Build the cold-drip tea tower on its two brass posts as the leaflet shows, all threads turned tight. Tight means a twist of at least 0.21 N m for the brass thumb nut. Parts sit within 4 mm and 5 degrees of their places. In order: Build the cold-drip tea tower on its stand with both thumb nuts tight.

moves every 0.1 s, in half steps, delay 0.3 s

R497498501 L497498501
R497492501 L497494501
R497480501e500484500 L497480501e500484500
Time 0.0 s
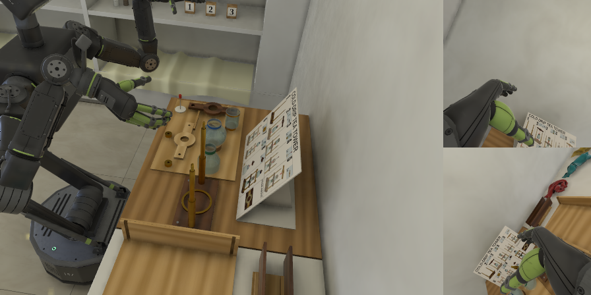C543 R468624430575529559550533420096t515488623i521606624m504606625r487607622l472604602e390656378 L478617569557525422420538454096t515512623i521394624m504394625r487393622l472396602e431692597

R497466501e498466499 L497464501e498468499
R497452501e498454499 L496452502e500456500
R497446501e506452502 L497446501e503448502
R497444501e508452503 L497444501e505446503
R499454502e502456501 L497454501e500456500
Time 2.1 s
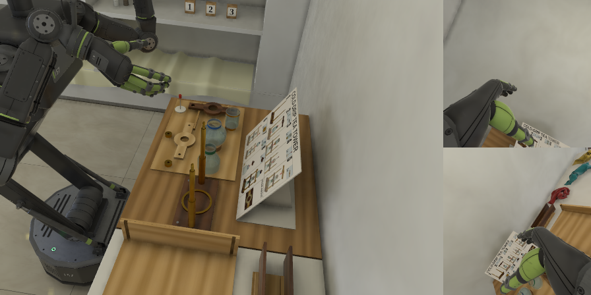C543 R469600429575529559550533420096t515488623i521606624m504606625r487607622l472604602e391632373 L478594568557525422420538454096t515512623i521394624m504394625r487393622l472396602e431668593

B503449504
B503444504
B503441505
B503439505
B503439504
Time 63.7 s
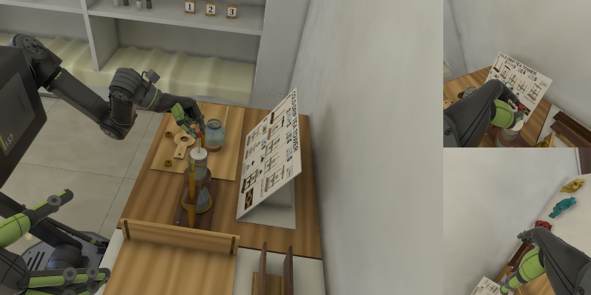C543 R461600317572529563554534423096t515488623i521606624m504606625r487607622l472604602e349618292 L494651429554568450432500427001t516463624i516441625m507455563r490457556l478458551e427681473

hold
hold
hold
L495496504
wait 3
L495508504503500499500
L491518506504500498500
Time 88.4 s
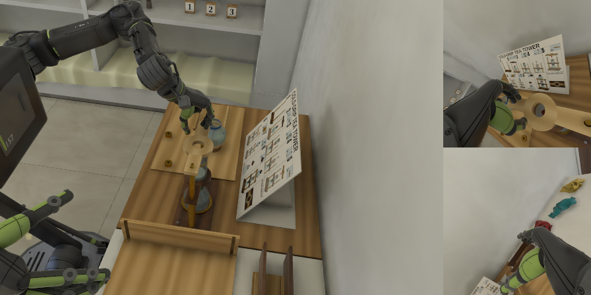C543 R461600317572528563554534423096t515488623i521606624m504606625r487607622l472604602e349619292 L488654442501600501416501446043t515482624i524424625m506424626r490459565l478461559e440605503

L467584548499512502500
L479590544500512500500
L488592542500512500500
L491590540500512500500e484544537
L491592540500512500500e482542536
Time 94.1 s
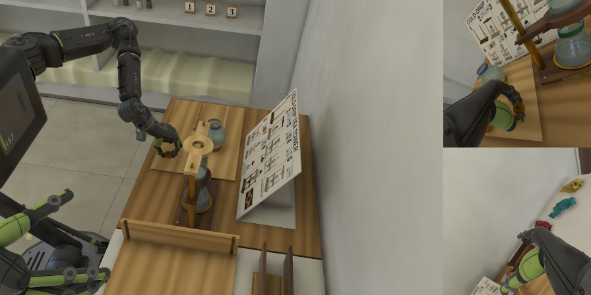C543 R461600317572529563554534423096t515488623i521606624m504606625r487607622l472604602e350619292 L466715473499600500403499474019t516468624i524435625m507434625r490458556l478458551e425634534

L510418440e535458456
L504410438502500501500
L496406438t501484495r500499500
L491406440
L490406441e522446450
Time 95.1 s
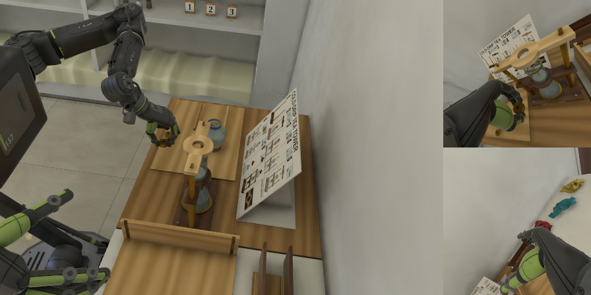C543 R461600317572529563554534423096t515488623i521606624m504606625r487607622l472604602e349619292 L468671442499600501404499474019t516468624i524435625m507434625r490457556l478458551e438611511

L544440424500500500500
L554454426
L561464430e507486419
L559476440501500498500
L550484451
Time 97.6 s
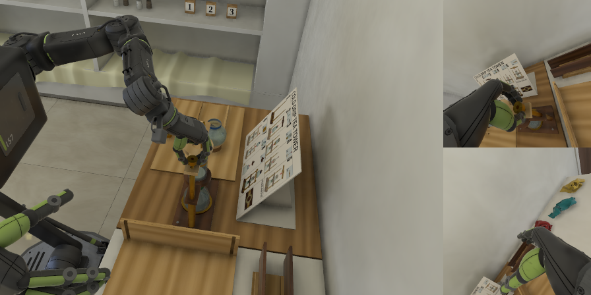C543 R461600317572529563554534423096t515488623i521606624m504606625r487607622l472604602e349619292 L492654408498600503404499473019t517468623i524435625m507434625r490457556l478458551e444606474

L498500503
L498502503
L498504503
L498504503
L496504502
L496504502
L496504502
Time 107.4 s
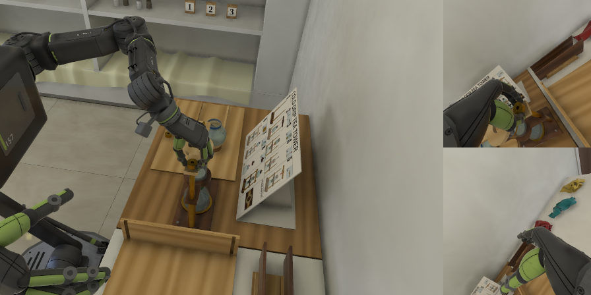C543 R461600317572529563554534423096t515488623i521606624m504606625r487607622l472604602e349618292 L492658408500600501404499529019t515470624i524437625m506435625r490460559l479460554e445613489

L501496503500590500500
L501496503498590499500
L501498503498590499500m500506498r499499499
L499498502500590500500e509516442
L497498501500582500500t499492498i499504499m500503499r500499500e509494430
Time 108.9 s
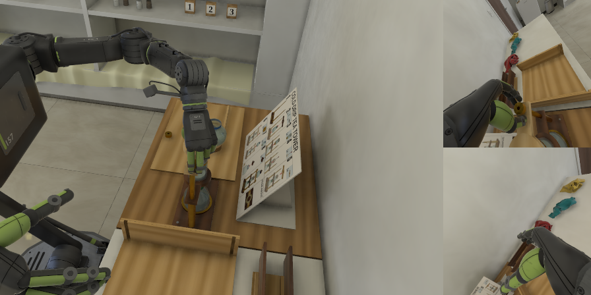C543 R461600317572529563554534423096t515488623i521606624m504606625r487607622l472604602e348617292 L492658408500600501468499595030t516476625i524430626m506431625r491459558l478459552e446623492

L497498501500408500500r500499503l500500502
L497498501500404500500r500500502e498458447
L497498501500402500500l500500502
L499498502500400500500l500500502
L498498503500400500500e496484405
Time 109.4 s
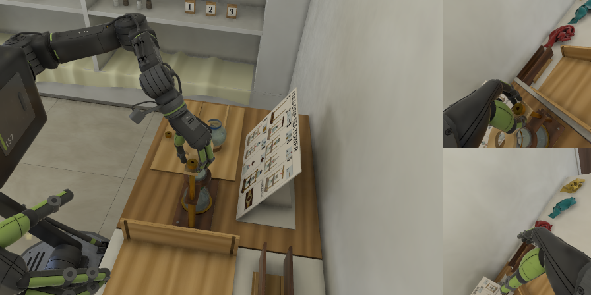C543 R461600317572529563554534423096t515488623i521606624m504606625r487607622l472604602e349618292 L492658408500600501405500531032t516476625i524430626m506430625r490460565l479461557e444609489

L496498502500402500500t499495500i500505500m500503501
L496500502502422501500t499494500i500506500m500504501
L494500501501448503500t500494500i500506500m500505500
L495498504500472500500t500494500i500506500m500506500
L495498504500490500500t500498499i500502499m500502499
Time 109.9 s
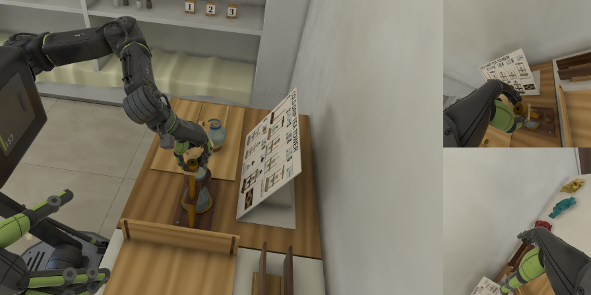C543 R461600316572529563554534423096t515488623i521606624m504606625r487607622l472604602e349619292 L492658408501600501415501447025t515473625i524434626m506433626r490460566l478461559e443607467

Lt501492497i499504498m500505497r500499499l501500499
Lt501486495i499506497m500507496r500500497l501500497
Lt501483495i499508498m499508497
L496498502500512500500t501485495r500500497l501500497
L496496502500530500500i498508498r500500497
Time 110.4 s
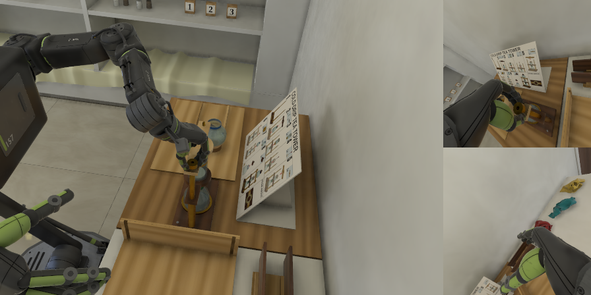C543 R461600317572529563554534423096t515488623i521606624m504606625r487607622l472604602e349619292 L492658408501600501422501437020t515471624i524436625m507435625r490460565l479461558e443607464

L498496503500556500500t500486496m500508497r500500497l500499498
L498496503500582500500r500500497l500500498
L498496503500594500500
L498496503499598502500r500499497l500499498
L498496503499598502500e499520575
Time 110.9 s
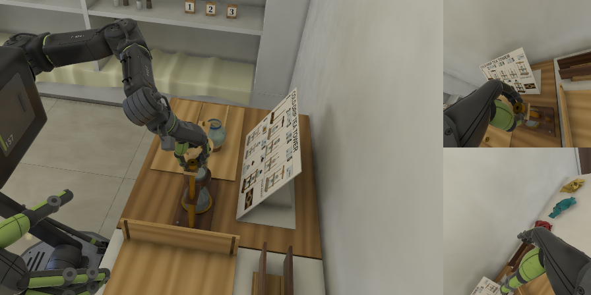C543 R461600317572529563554534423096t515488623i521606624m504606625r487607622l472604602e349619292 L492658408500600501404501473019t516470624i524436625m506435625r490460560l479460554e444607475

L498496503498598499500
L499494502498594499500r500499499l500499499
L501494503500590500500
L501496503498590499500
L501496503497590501500t499485496r499499499
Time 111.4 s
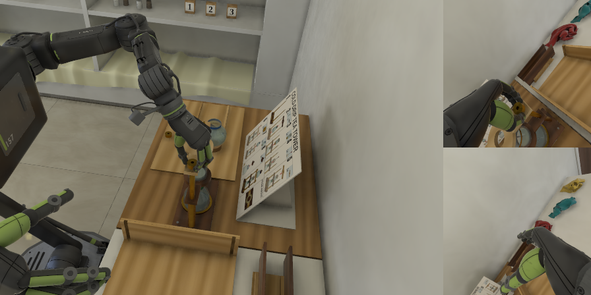C543 R461600317572529563554534423096t515488623i521606624m504606625r487607622l472604602e349619292 L492658408500600501415499553019t516470624i524436625m506435625r490459557l479459552e444612492

L501496503499588502500
L501496503500592500500
L499496502498584499500t499490498i499505499m500504499
L497496501497562501500t500498500i500501500m500501500
L497496501500534500500t500502500i500498500m500498500
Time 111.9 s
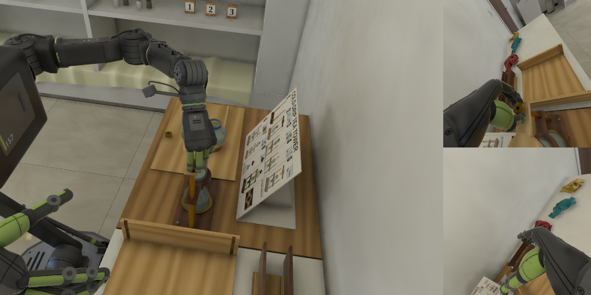C543 R461600317572529563554534423096t515488623i521606624m504606625r487607622l472604602e349619292 L492658408500600501484499599019t516470624i524437625m506436625r490458556l478459551e446624492

L497498501502498501500t500503500i500496500m500496500e500488496
Re500500500 L498498503502464501500t499504499i500495500m500495500
L498496503500434500500m500497500
L498498503500416500500r500501501l500500501
L496494502500412500500t499501500i500499500r500501504l500500503
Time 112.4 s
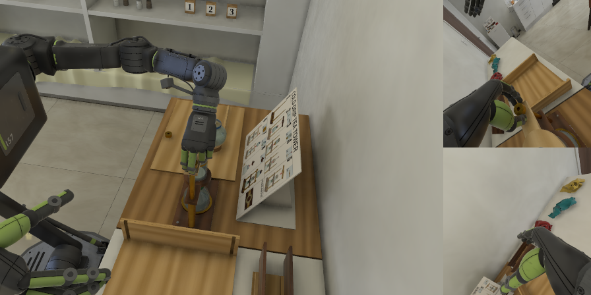C543 R461600316572528563554534423096t515488623i521606624m504606625r487607622l472604602e349618292 L492657408500600501509499600028t517475625i524433626m506432625r490458556l478459551e447624485

L494498501498412499500t499500500l500501503e491456530
L496498500498412499500r500501507l501502505
L497498501500412500500r500501505
L497498501499410502500r500500504l500500503
L498498499498404499500r500500502l500500502e498458447
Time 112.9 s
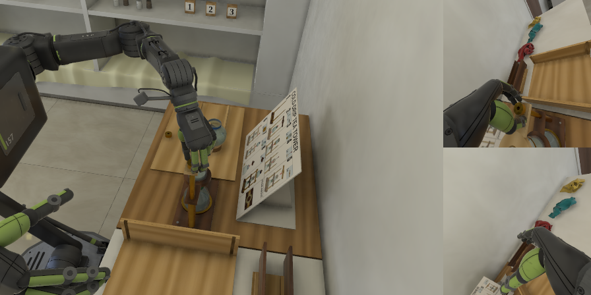C543 R461600317572529563554534423096t515488623i521606624m504606625r487607622l472604602e349618292 L492658408501600501434500575031t515476624i524431626m506431625r490459561l478460555e445616496

L499498502500402500500
L497498501500402500500
L497498501500400500500l501500501e495482407
L498498503500402500500t500498500i500503500m500502500
L495498504501420503500t500495500i500506500m500505500
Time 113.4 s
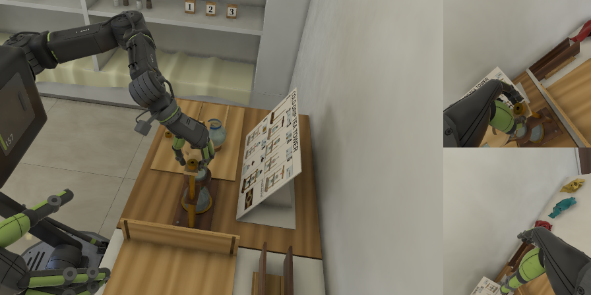C543 R461600317572529563554534423096t515488623i521606624m504606625r487607622l472604602e349618292 L492658408501600500400501496031t515476624i524430626m506431625r490460566l478461559e444607481

L494500501501444503500i500506500m500505500
L496500502502470501500t500496500i500506500m500505500
Lt500496500i500501499m500500499
L493498503500498500500t500499500i500503499m500502499
Lt500494498i499505498m500504498r500500499l500500499
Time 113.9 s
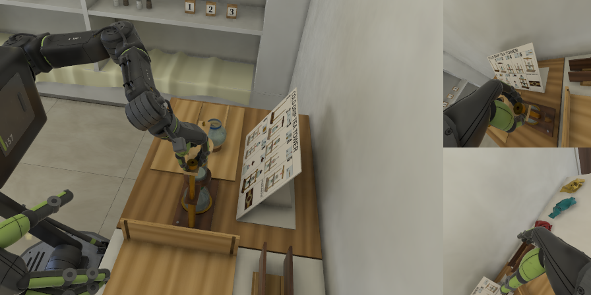C543 R461600317572529563554534423096t515488623i521606624m504606625r487607622l472604602e349618292 L492658408501600501422501438022t515472624i524436626m506434626r490460566l479461559e443607464

L496498502t500488497i498509498m500508498r500500497l500500497
Lt501486496i498510497m500509497
L496498502499512502500r500500497l501500497
L496498502499528502500r500500497e508512524
L496498502500554500500l501499498
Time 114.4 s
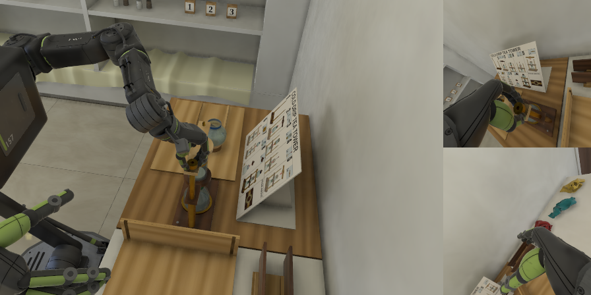C543 R461600317572529563554534423096t515488623i521606624m504606625r487607622l472604602e349618292 L492658408501600501423501437020t516470624i524437626m506435625r490460563l479460557e443607464

L496498502500580500500t500486496r500500497l500500498
L496496502500594500500
L498496503500598500500r500499497l500500498
L498496503497600501500
L498496503497600501500
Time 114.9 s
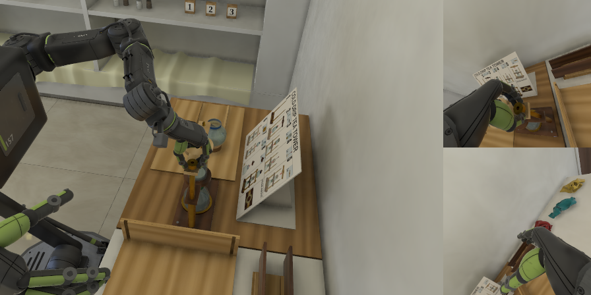C543 R461600317572529563554534423096t515488623i521606624m504606625r487607622l472604602e349618292 L492658408500600501401500488019t516470624i524437625m506436625r490460559l479460554e445609479

L498496503498596499500r500499499l500499499
L499496502498592499500
L499496502500590500500
L498496503498588499500r499499499l500499499
L499496502498590499500
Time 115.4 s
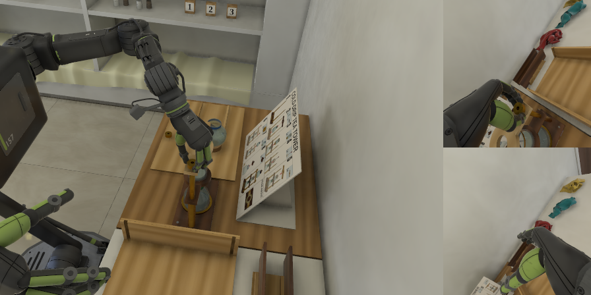C543 R461600317572529563554534423096t515488623i521606624m504606625r487607622l472604602e349618292 L492658408500600501424499565019t516470624i524437625m506436625r490459557l478459552e445617494

L499496502500592500500
L498496503500586500500t500490498i499505499m500504499e508502432
L498496503497566501500t500498500i500501500m500501500
L497496501498538499500t500501500i500498500m500498500
L496498502501500498500t500503500i500497500m500496500
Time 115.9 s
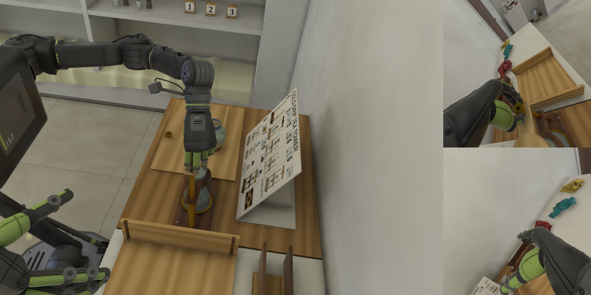C543 R461600317572529563554534423096t515488623i521606624m504606625r487607622l472604602e349618292 L492658408500600501506499600020t516471624i524437625m506436625r490458556l478458551e447626485

L498498503501466498500t499503499i500495500m500495500e500492533
Re501506498 L500498504500436500500
L500496504500416500500i500497500r500500502l500501501
L496498502500412500500t499501500r500501504l501502505
L496494500498414499500l500501503
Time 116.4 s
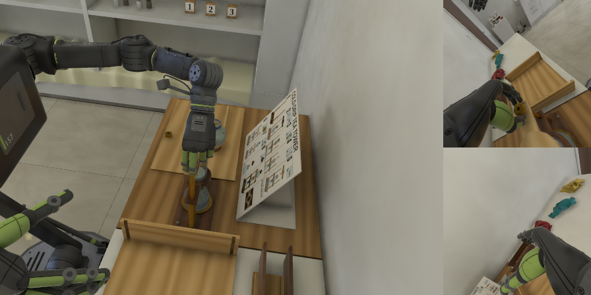C543 R461600317572528563554534423096t515488623i521606624m504606625r487607622l472604602e348618292 L492657408500600501496499600029t516475624i524432626m506431625r490458556l478458551e447624488

L497498501498414499500r500501506l501502503e492450509
L497498501500412500500l501502503
L497498501500410500500r500500505
L497498501498406499500r500500502
L497498501498402499500r500500502l500500501
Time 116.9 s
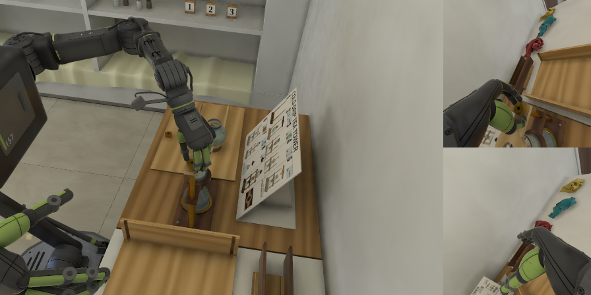C543 R461600317572529563554534423096t515488623i521606624m504606625r487607622l472604602e349619292 L492658408500600501424499564031t515477624i524431626m506431625r490460563l479461556e444614495

L497498501499402502500l500500501e499472416
L497500501499402502500
L496498502502400501500t500499500i500502500m500502500l500499502
L496498502502416501500t500496500i500506500m500505500
L496500502502442501500t500496500m500505500
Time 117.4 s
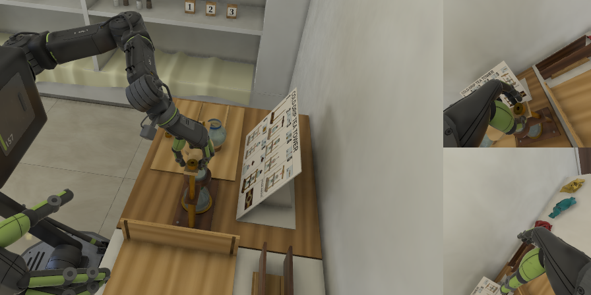C543 R461600317572529563554534423096t515488623i521606624m504606625r487607622l472604602e349619292 L492658408500600500401500489031t515477624i524431626m506431625r490460566l478462558e444607482

L495500504502468501500t500496500i499506500m500505500
Lt500496500i499506499m500500499
L494500501499498502500t500501500i500502499m500502499
Lt500495499i499504499m500504499r500500499l501500499
L494498501t500489497i499507498m499507498r500500497l501500497
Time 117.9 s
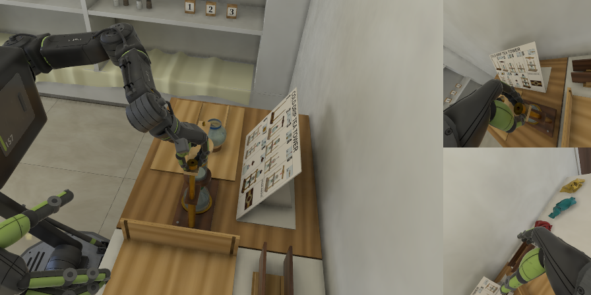C543 R461600317572529563554534423096t515488623i521606624m504606625r487607622l472604602e350619292 L492658408501600501422501437022t515472624i524437626m507435626r490460566l478461560e443608464

L494498501500510500500t501485496i498509497m499509497
L494498501500526500500r500500497l501500497
L496498502500552500500t501486496i498510497m500509497r500500497
L496496502499578502500t500486496r500500497l501499498
L496496502499594502500r500500497l500500498
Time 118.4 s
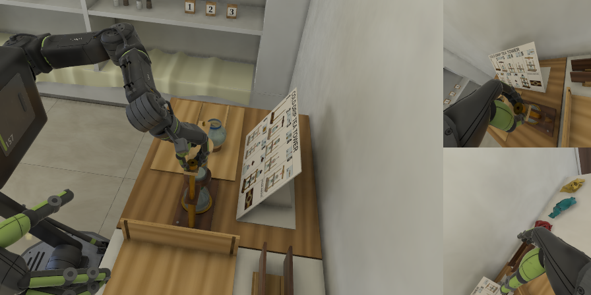C543 R461600317572529563554534423096t515488623i521606624m504606625r487607622l472604602e349619292 L492658408501600501419501441019t516471624i524437626m506436625r490460564l479461557e443608464

L496496502500598500500l500500498e503512585
L496496502498600499500r500499497l500500498
L496496502498600499500
L496496502500596500500r500499498l500499498e498532551
L498496503500592500500
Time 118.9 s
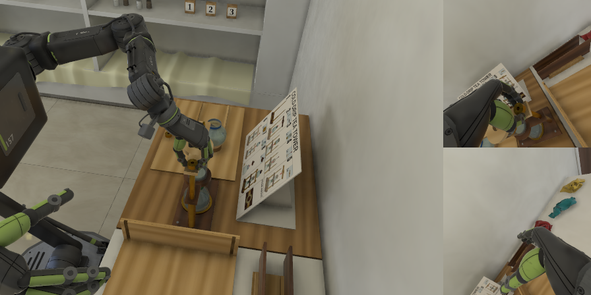C543 R461600317572529563554534423096t515488623i521606624m504606625r487607622l472604602e349619292 L492658408500600501403500524019t516471624i524438626m506436626r490460559l479460553e445610488

L498496503497590501500r500499498l500499499
L498496503497590501500
L500496504500590500500
L500496504500592500500
L498498503497588501500t499490497i499506498m500505498r500499500l500499500
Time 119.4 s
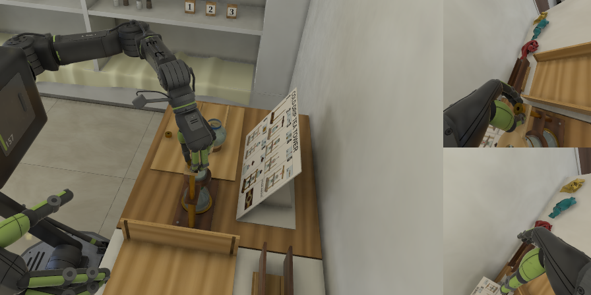C543 R461600317572529563554534423096t515488623i521606624m504606625r487607622l472604602e349619292 L492658408500600501456499590019t516471624i524438625m506436625r490458556l478459551e445621495

L498498503497566501500t499497499i500502499m500502499r500499500l500499500
L498496503500540500500t500501500i500499500m500499500r500501500l500501500
L496496502501504498500t500503500i500496500m500496500r500501500l500501500e500494493
Re497496501 L498496503501472498500t500505500i500494500m500494500l500501501e498492529
L500498504500438500500t499504500i500494500r500502503
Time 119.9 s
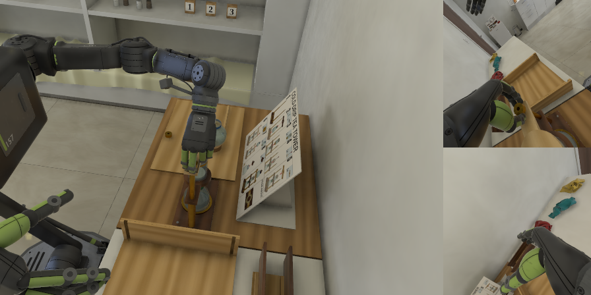C543 R461600317572529563554534423096t515488623i521606624m504606625r487607622l472604602e349619292 L492658408500600500521500598021t516473624i524437625m506436626r490458556l478459551e447626481

L498498503500416500500t499501500r500501506l501501505
L496498502498412499500l501501504
L497496501498414499500r500500503e490456531
L497496498500414500500r500500502l500500502
L497496498500414500500r500500502
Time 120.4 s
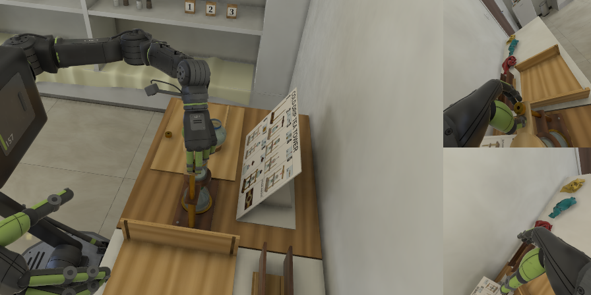C543 R461600317572529563554534423096t515488623i521606624m504606625r487607622l472604602e349618292 L492658409501600501465499594032t515477624i524430625m506430626r490460562l478460555e446622494

L496498500497410501500r500500502l500500502
L499498502497404501500r500500502
L499498502500402500500r500500502l500500502e500464433
L497498501500402500500
L497498501500402500500l501500501
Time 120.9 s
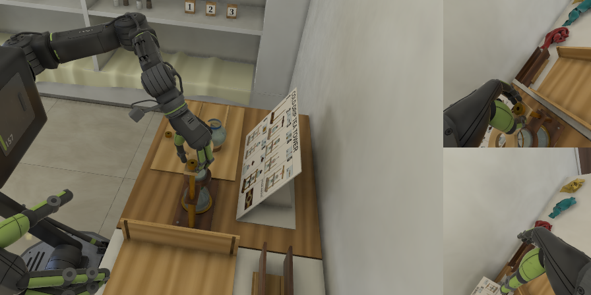C543 R461600317572529563554534423096t515488623i521606624m504606625r487607622l472604602e349619292 L492658408500600501410500544032t515476624i524430626m506430626r490460564l478461558e444612493

L496500502500402500500
L496500502502414501500t500495500i500505500m500506500
L495500504501440503500
L495500504501466503500t500496500i500506500m500506500
L495500504500486500500t500496500i500506500m500501499
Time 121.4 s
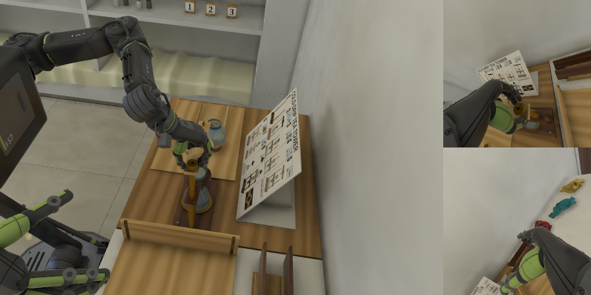C543 R461600316572529563554534423096t515488623i521606624m504606625r487607622l472604602e349618292 L492657408501600501414501450029t515475624i524431626m506431626r490460566l479461559e443607468

Lt500499500i500501500
L494498501t500495499i499503499m500505498r500500499
Lt501489497i498506498m500508498r500500497l500500497
L497498501500508500500t501485495i498509497m499510497
L496498502500524500500t501486496r500500497
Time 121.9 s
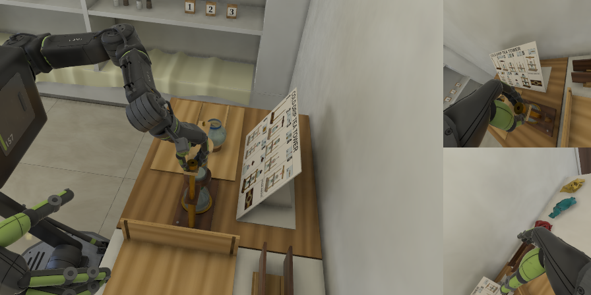C543 R461600317572529563554534423096t515488623i521606624m504606625r487607622l472604602e349618292 L492658408501600500422501437022t515472625i524435626m506434625r490460566l479461559e443608464

L496496502500548500500r500500497l501500498
L498496503499574502500t500487496l501499498e512514567
L499496502499592502500t499487496r500500497l500499498
L498496503500598500500l500500498
L496496502498598499500m501507497r499500497l500500498
